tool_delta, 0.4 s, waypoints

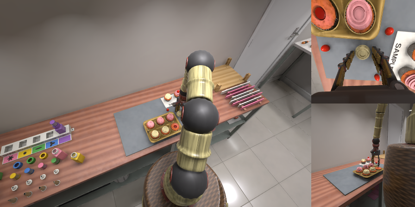R 204 1009 647, 0 100 0, -50 0 87, 62. Camera 1045, 0 81 59, 100 0 0

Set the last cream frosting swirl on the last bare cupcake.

R501499502500499500500
